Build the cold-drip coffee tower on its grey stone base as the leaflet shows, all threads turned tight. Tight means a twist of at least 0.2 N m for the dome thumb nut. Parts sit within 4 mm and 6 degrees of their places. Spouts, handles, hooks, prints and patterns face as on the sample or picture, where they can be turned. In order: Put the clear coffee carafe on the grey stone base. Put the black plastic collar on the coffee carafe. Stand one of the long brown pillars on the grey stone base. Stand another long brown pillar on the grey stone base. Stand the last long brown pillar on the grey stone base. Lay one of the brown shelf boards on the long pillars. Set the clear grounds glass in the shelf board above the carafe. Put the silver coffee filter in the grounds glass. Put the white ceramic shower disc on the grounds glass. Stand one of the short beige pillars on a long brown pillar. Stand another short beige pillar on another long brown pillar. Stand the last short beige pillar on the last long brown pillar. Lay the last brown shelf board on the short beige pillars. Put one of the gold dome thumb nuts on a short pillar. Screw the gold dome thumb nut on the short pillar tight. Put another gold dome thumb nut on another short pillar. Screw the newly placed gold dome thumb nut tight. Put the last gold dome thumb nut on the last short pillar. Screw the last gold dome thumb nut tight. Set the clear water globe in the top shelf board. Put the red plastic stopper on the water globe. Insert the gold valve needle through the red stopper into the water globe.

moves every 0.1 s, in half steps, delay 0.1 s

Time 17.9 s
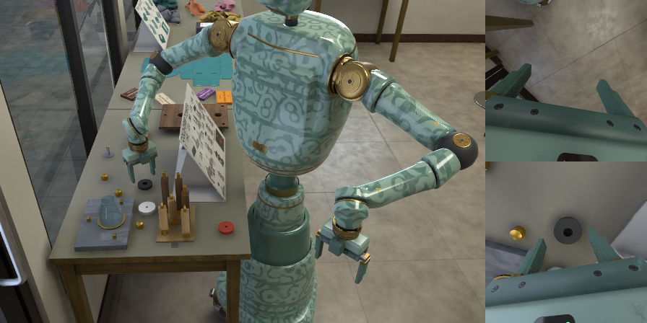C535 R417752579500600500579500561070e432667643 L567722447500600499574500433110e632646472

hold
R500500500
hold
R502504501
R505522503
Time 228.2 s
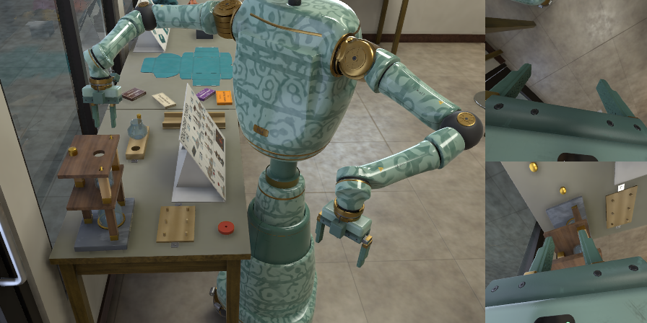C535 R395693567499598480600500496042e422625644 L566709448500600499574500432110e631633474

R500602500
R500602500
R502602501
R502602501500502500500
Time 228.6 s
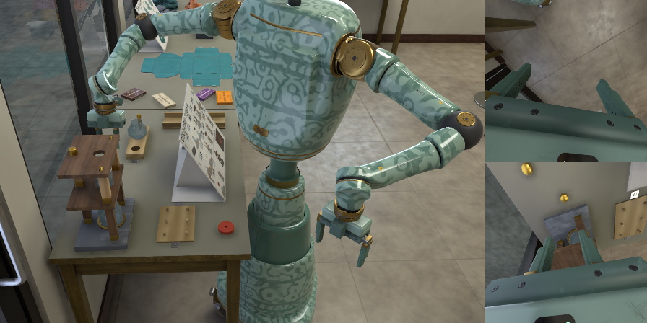C535 R395716567499598480600500497042e422633639 L566709448500600499574500432110e631633474

R500602500e503542464
R500602500e505544461
R500596500
R501588498
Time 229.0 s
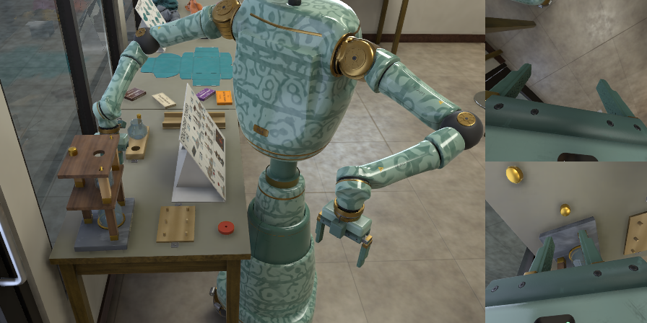C535 R395741567499598480600500496042e424645630 L566709448500600499574500432110e631633474

R500566500
R500542500
R500518500
hold
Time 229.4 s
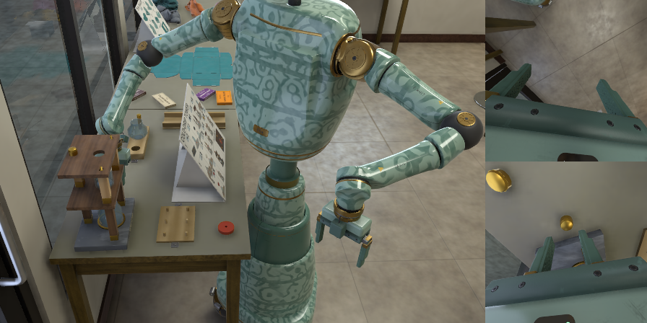C535 R395751567499598480600500496042e426652625 L566709448500600499574500432110e631633474

hold
R504512500
R507528500498500499500
R504538500
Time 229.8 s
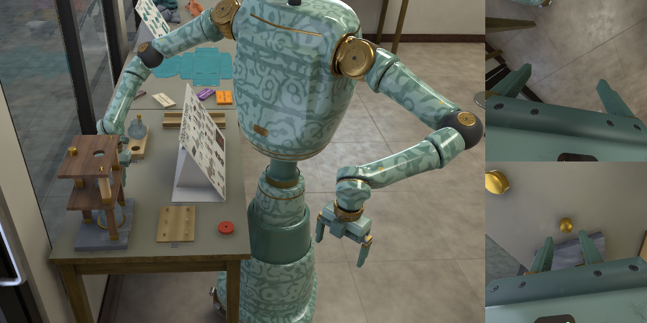C535 R396753567499598480600500496042e426652625 L566709448500600499574500432110e631633474

R502538501
R502532501
R500524500
R500512500
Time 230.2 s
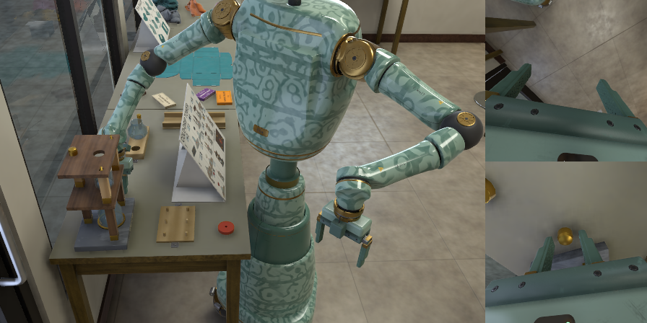C535 R396761567500598479600500496042e429658621 L566709448500600499574500432110e631633474

hold
hold
hold
R500500500500500500460
R500500500500500500460
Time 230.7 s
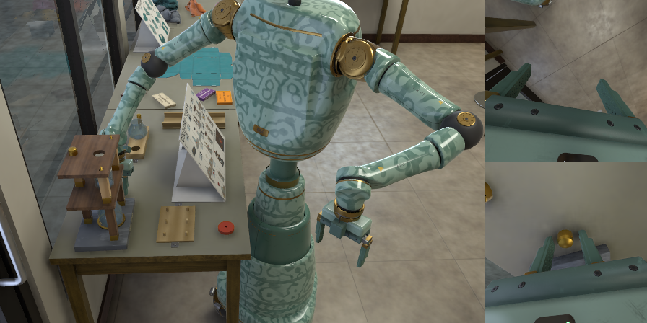C535 R396762567499598479600500496042e429659620 L566709448500600499574500432110e631633474

R500498500500500500466
hold
hold
R500488500
R500474500
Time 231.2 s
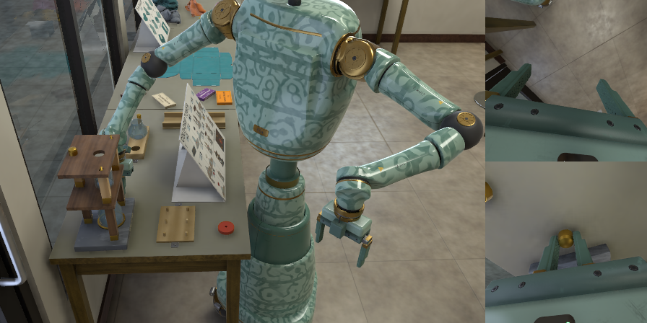C535 R396761567499598479600500496025e429658620 L566709448500600499574500432110e631633474

R500458500
R499444502
R501430503
R502422501e479448534
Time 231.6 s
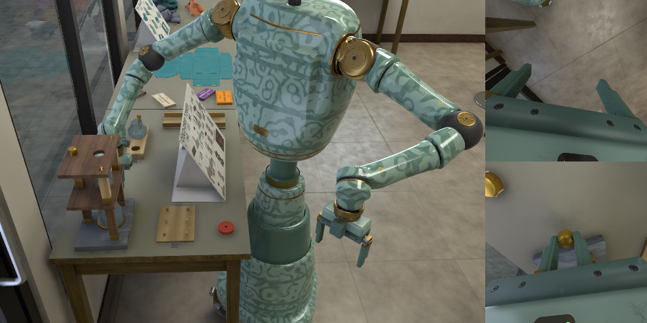C535 R396753567499598479600500496025e427653625 L566709448500600499574500432110e631633474

R502434501
R502454501
R501476498
hold
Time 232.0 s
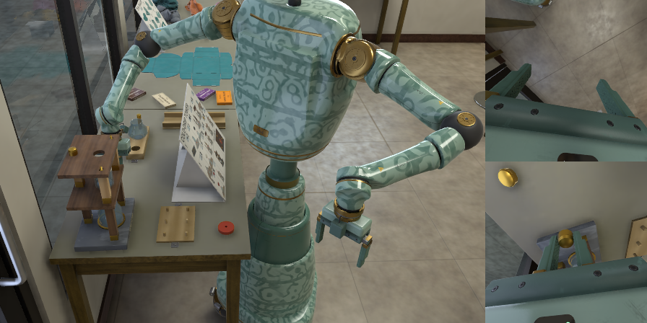C535 R396740567499598479600500496025e423644631 L566709448500600499574500433110e631633474

hold
R500498500
R500500500
R500510500e506520506 L500510500e500510500
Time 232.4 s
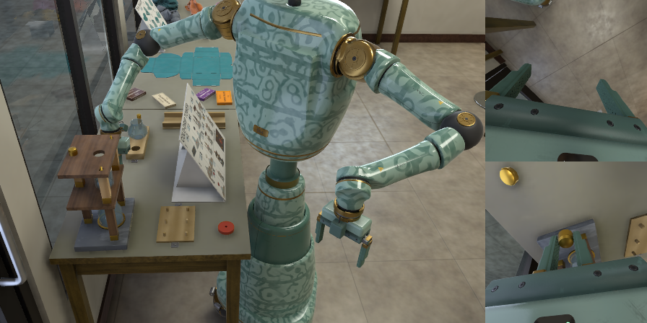C535 R396739567499598479600500496025e423644631 L566709448500600499574500432110e631633474

R502528501e510548511 L500528500e498526499
R502542501e512564512 L500542500e499538497
R500548500e511568509 L502548501e499540497
R499546502e509564508 L502546501e499540497
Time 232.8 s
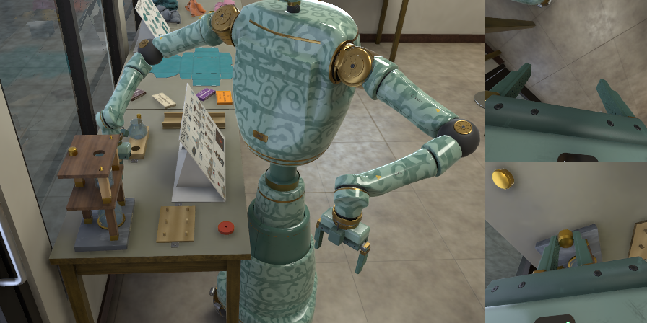C535 R396747567500598479600499496025e426657633 L566717448500600499574500433110e631640474

R499536502e506556509 L502538501e499536497
R500520500e504544512 L500522500e502524497
Re505524508
L500498500
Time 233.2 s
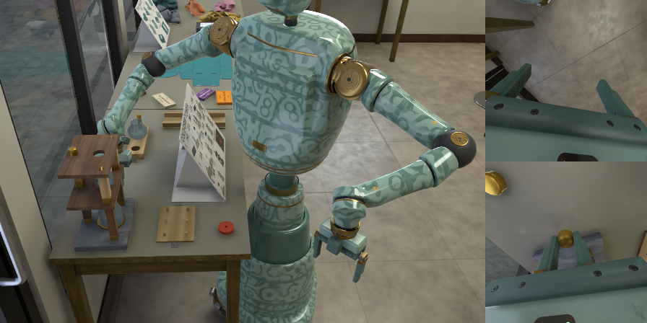C535 R396753567500598479600500496025e427665635 L566723448500600499574500432110e631645473

R500498500
hold
hold
R500480500
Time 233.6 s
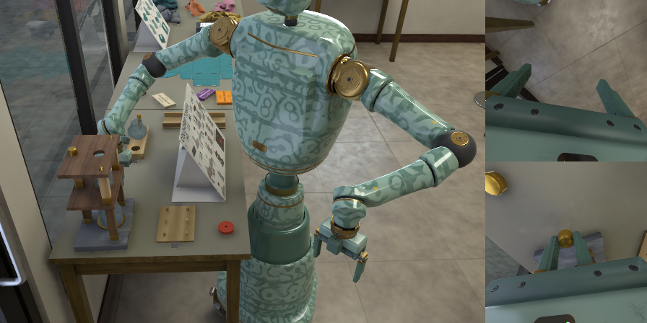C535 R396752567499598479600500496025e427666635 L566722448500600499574500432110e631645473

R502456501
R502428501
R500408500
R500396500
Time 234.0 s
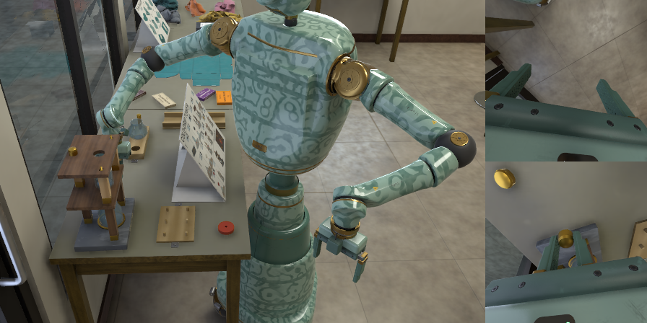C535 R396741567499598479600500496025e426661638 L566723448500600499574500432110e631645473

R502392501
R502390501500500500500
R500392500
R500390500
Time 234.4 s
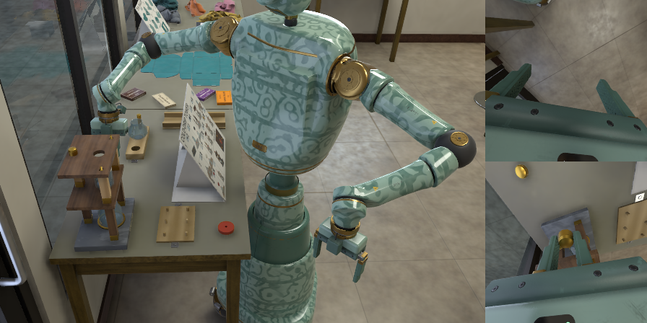C535 R396715567499598479600500495025e424649644 L566723448500600499574500432110e631645473

R500390500500494500500
R503392495500474500500
R506396487501452498500
R510404469501440498500
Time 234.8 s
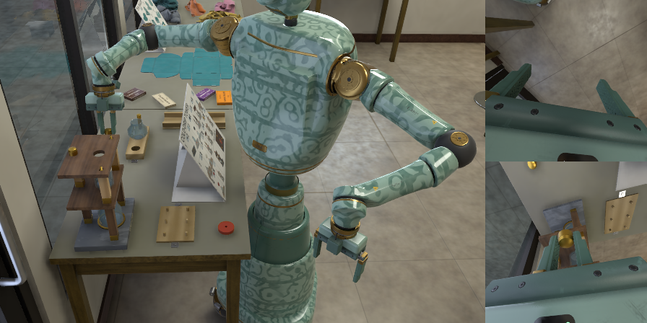C535 R397695566501598479600500508025e423643645 L566722448500600499574500432110e631645473

R512418453500436500500
R516438439499436502500
R519454430500438500500
R521470424502438501500
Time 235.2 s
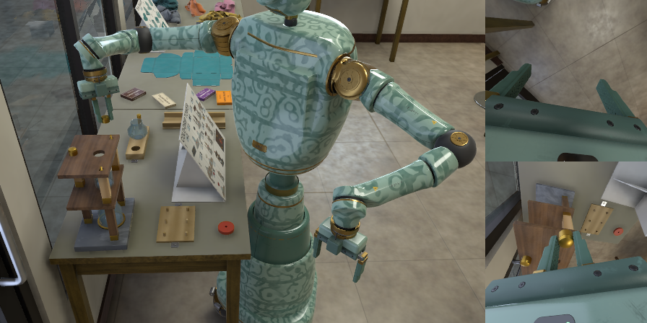C535 R400678553512598483582500558025e418642628 L566723448500600499574500432110e631645473

R520484421499438502500
R520494421499438502500
R520498421499438502500
R520498421500438500500
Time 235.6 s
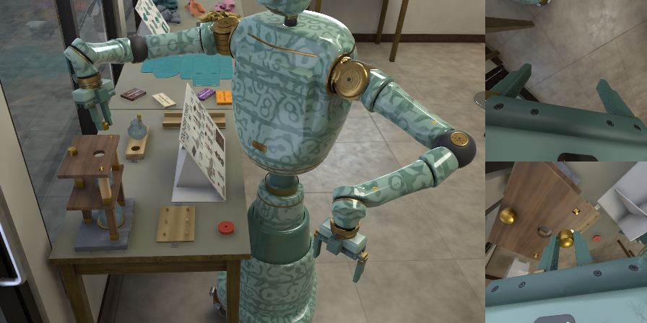C535 R404676536518598490546500589025e417642607 L566723448500600499574500432110e631645473

R519498418500438500500
R520500414499440502500
R520504414499440502500
R517516422499446502500
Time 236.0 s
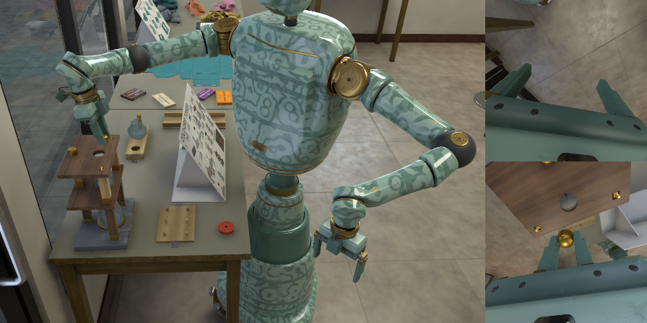C535 R408676518521598500501499600025e423640582 L566723448500600499574500432110e631645473

R515528434499454502500
R508534460497468501500
R502532485499484502500 L501498503
R500520500
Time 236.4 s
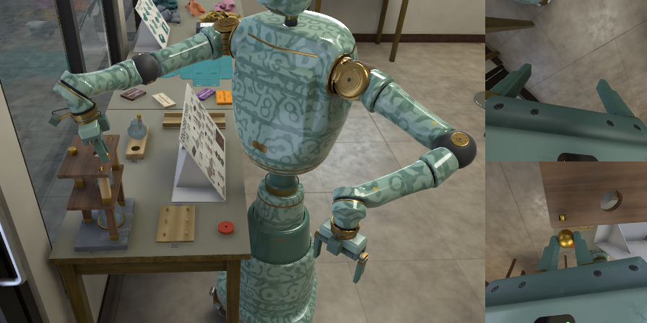C535 R411683508520598505476500597025e432642568 L566723448500600499574500432110e631645473

hold
R499500502
R500498500500500500500
R500498500
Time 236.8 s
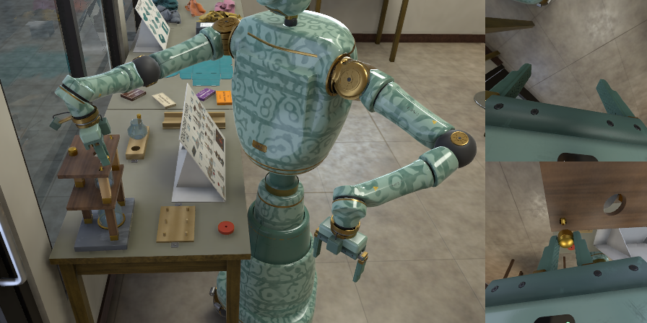C535 R411683508520598505475500597025e432642569 L566722448500600499574500432110e631645473

R496500500
R493502500
R491504499
R492504498
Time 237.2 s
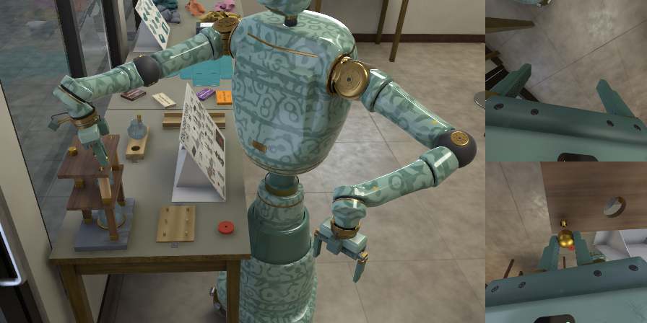C535 R409684508520598505475500597025e432642567 L566722448500600499574500432110e631645473

R492502498
R491502499
R491504499498500499500
R494506499
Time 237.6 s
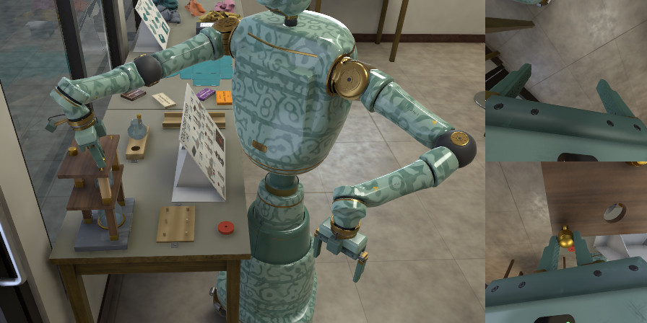C535 R407685507520598505475500597025e433641566 L566722448500600499574500432110e631645473

R497506498
R498508499
R500508500
R500498500
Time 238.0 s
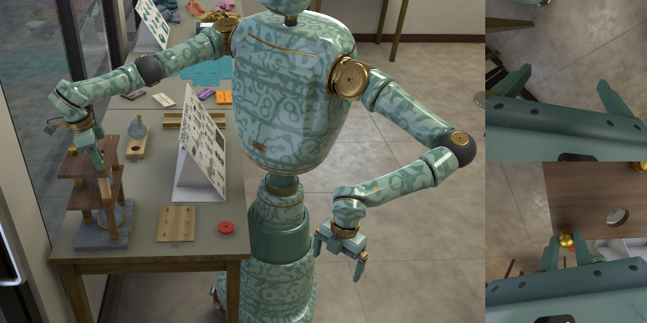C535 R407686507520598505475500597025e434641565 L566722448500600499574500432110e631645473

R499498502
hold
R501500503
hold
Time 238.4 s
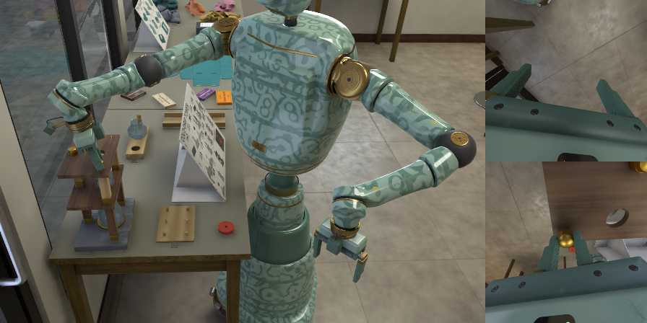C535 R407686507520598505475500597025e434641565 L566722448500600499574500432110e631645473

hold
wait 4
R503488502
R508478502
R517478506
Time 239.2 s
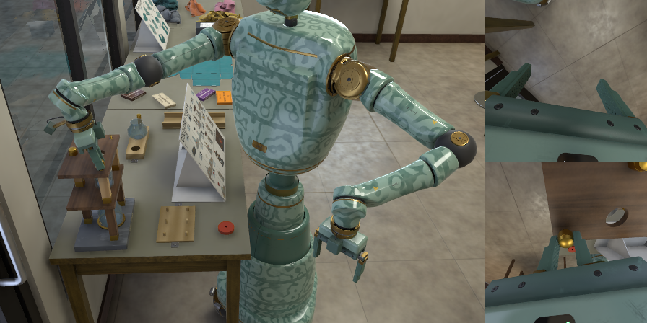C535 R407686507520598505475500597025e434641565 L566722448500600499574500432110e631645473

R524486507503500499500
R516494508
hold
hold
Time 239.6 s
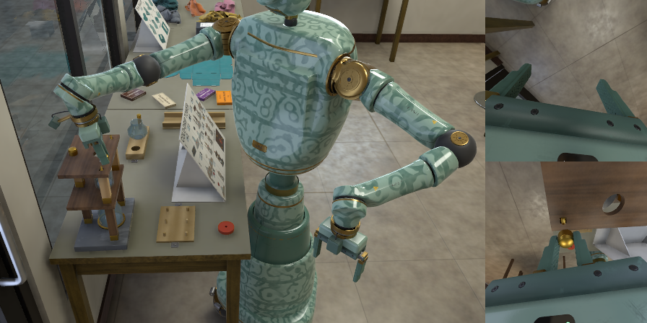C535 R411682508520598506475499597025e432642568 L566722448500600499574500432110e631645473

hold
hold
R497502501
R494504499
R492506498
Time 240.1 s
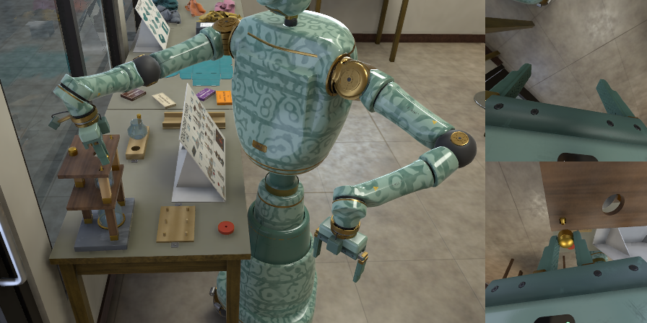C535 R410683508521598506475499597025e432642568 L566722448500600499574500432110e631645473

R492504498
R491504499
R491504499497500501500
R492506498
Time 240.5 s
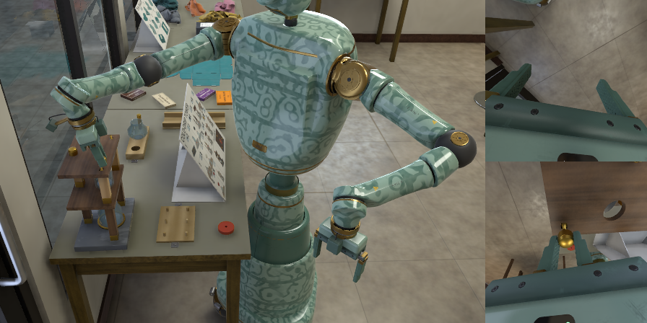C535 R408684507521598505475500597025e433641566 L566722448500600499574500432110e631645473

R494508499
R497508498
R498508499
R499508502
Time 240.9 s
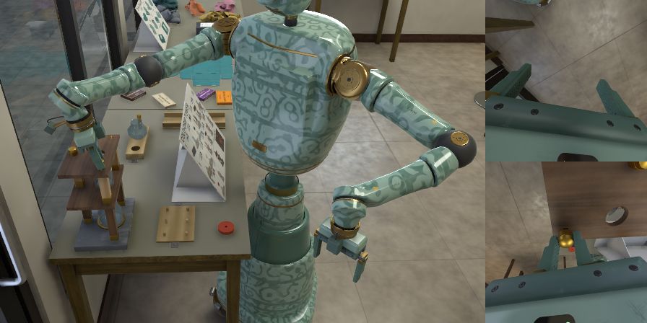C535 R407687507520598505475500597025e434641565 L566722448500600499574500432110e631645473

R501510503
R500510500
R500510500
hold
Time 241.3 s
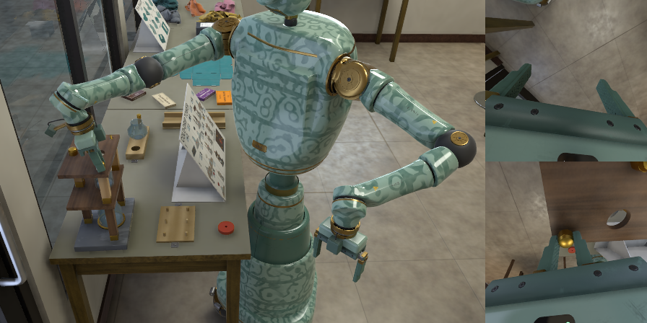C535 R407688507520598505475500597025e434642565 L566722448500600499574500432110e631645473

R500498500
hold
hold
hold
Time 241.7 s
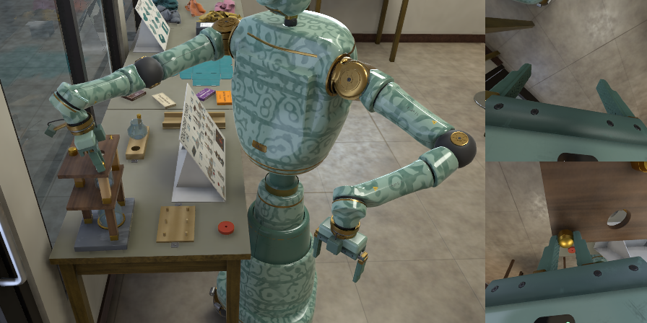C535 R407688507520598505475500597025e435642565 L566722448500600499574500432110e631645473

hold
hold
R502500501500500500510
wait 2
R500498500
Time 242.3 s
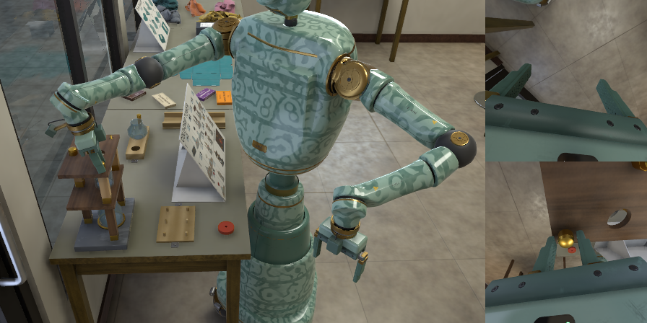C535 R407688507520598505475500597035e434642565 L566722448500600499574500432110e631645473

R500498500499500502500
R498500499497500512500
R497502501494500522500
R497500501493500526500
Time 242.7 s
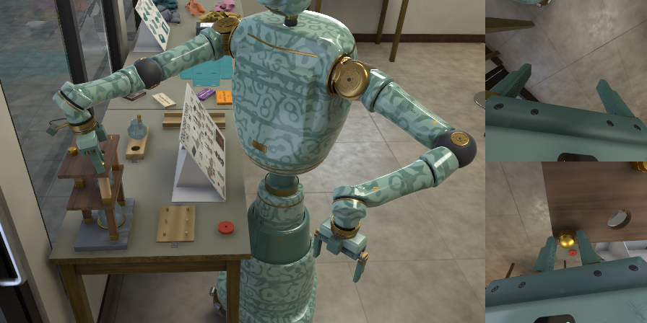C535 R407688507512599503475500597035e432646569 L566723448500600499574500432110e631645473

R499500502494500525500
R500500500496500514500
hold
hold
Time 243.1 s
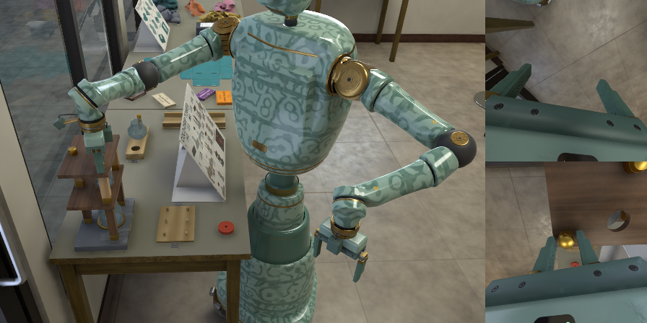C535 R406688507500600500475500597035e430649573 L566722448500600499574500432110e631645473

hold
R501500503500492500500
R501498503500478500500
R500498500500444500500
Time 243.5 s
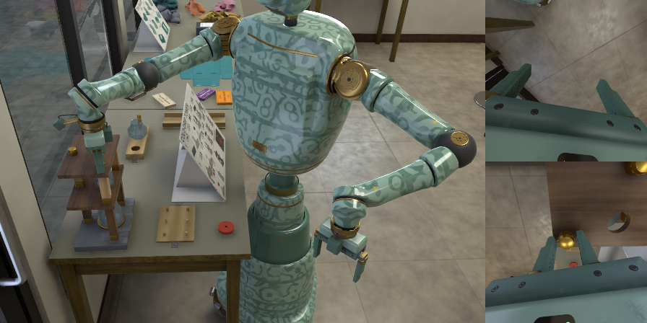C535 R406688507500600500468500595035e430649573 L566722448500600499574500432110e631645473

R500500500498410499500
R500500500498394499500
R500498500499390502500
R502500501499388502500
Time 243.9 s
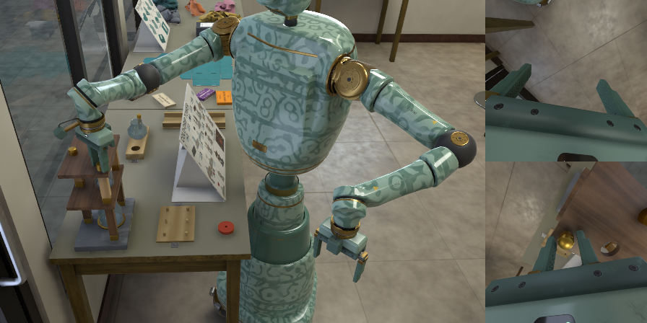C535 R406688507500600500413500549035e431651572 L566722448500600499574500432110e631645473

R501500503500388500500
R500498500500390500500
R500498500500398500500
R500500500500436500500
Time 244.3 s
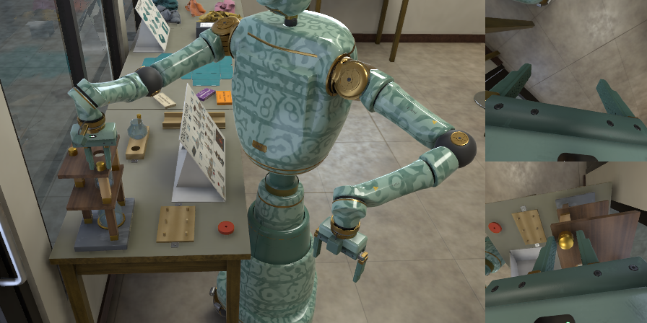C535 R406688507500600500405500470035e433653571 L566722448500600499574500432110e631645473

hold
hold
R501498503500500500500
hold
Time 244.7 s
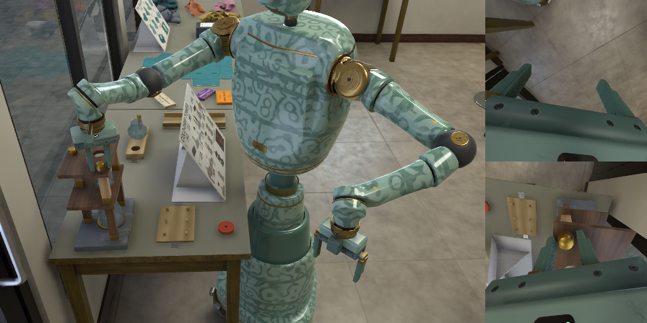C535 R406688507500600500408500460035e433653571 L566722448500600499574500432110e631645473

hold
R500500500500500500465
hold
hold
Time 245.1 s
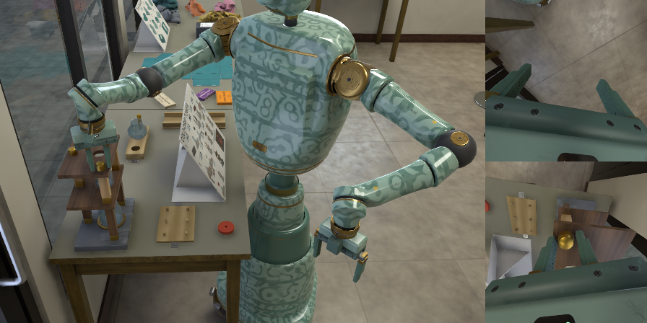C535 R406689507500600500408500460024e433653571 L566722448500600499574500432110e631645473

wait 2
R502504501
R502508501500508500500
R500510500500546500500
R500510500500588500500
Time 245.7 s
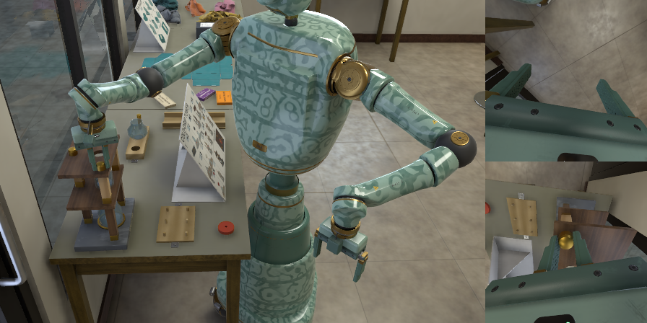C535 R406689507500600500404500473024e433653571 L567722449500600499574500432110e631645473

R499510502500606500500
R499510502500610500500
R500510500501612498500
R500510500501612498500
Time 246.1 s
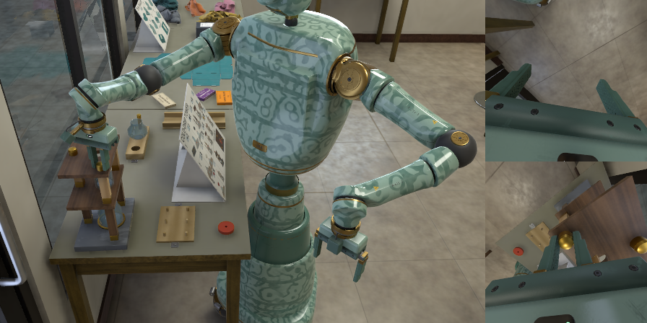C535 R406689507500600500414500551024e431651572 L567722449500600499574500432110e631645473

R500510500500610500500
R499510502500610500500
R499510502498610499500
R500510500499610497500
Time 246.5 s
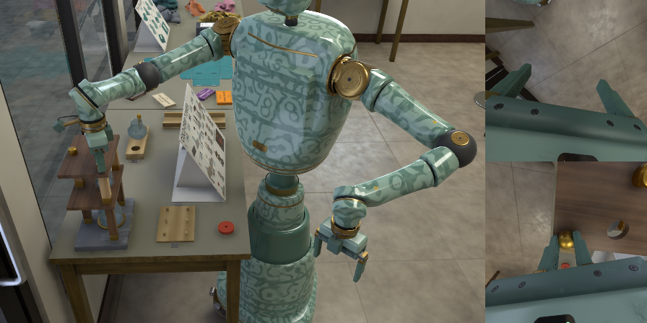C535 R406689507500600500469500595024e430649573 L567722449500600499574500432110e631645473

R500508500501612498500
R500508500501612498500
R500508500500612500500
R502508501500610500500
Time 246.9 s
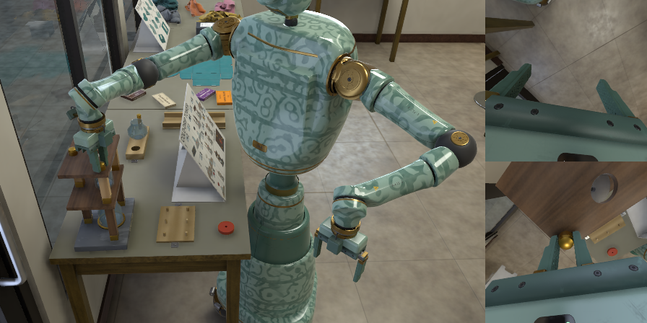C535 R406689507500600500549500587024e429647574 L567722448500600499574500432110e631645473

R502508501501610498500
R500508500501610498500
R500508500501612498500
R500508500498612499500
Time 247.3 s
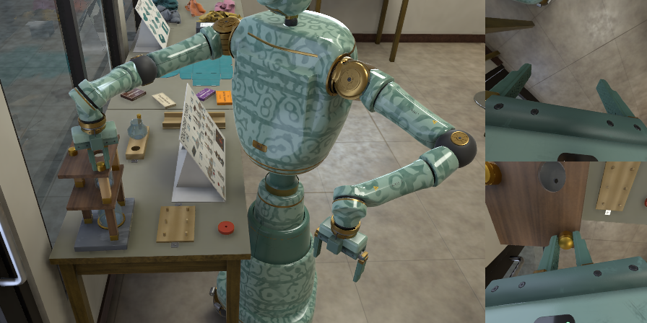C535 R406689507500600500599500514024e428644575 L567722449500600499574500432110e631645473

R500508500498610499500
R500508500500610500500
R500508500501612498500e500498500
R500508500499612497500
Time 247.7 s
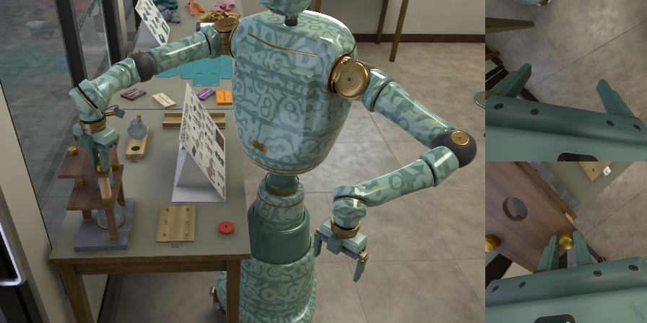C535 R406689507499600500584501445024e427642576 L567722449500600499574500432110e631645473

R502508501498610499500
R502508501500610500500
R500508500501612498500
R500508500499612497500
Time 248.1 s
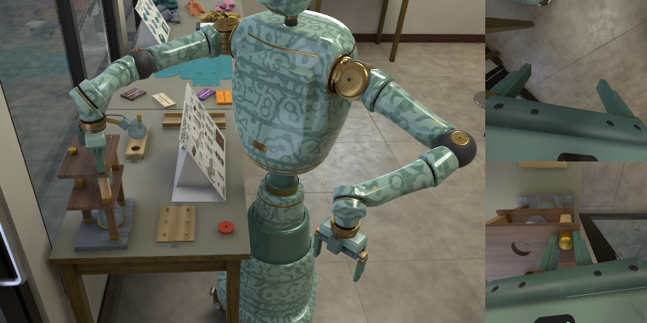C535 R406689507499600500516500401024e426640576 L567722449500600499574500432110e631645473

R500508500498610499500
R500508500500602500500
R500504500500566500500
R500500500
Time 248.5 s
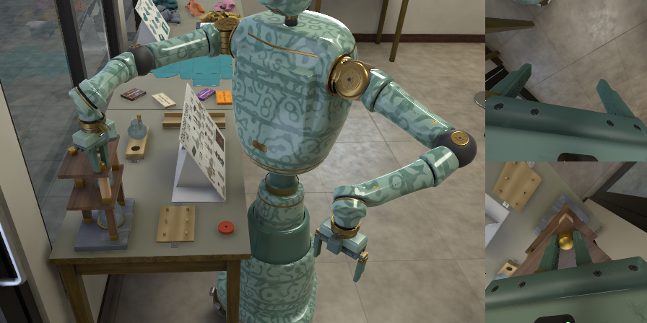C535 R406689507500600500442500419024e426637576 L567722448500600499574500432110e631645473

R500498500
hold
hold
R502498501500494500510
R500498500500480500500
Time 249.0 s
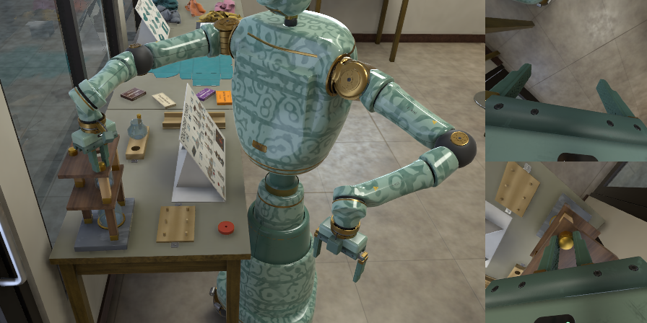C535 R406689507500600500441500419024e426637577 L566722448500600499574500432110e631645473

R500500500500444500500
R502500501500410500500
R502500501498396499500
R500500500500392500500
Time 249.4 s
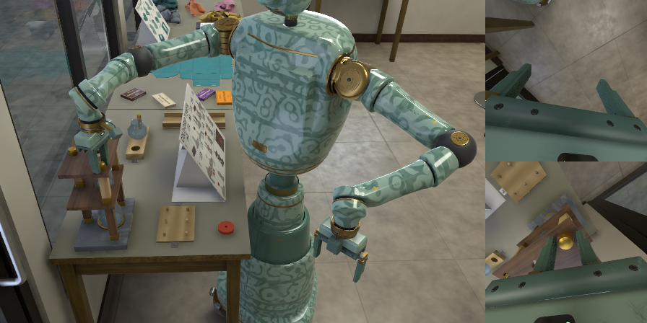C535 R406689507500600500486500401034e426639577 L566722448500600499574500432110e631645473

R500500500500392500500
R502500501500392500500
R499500502500392500500
R499500502500392500500
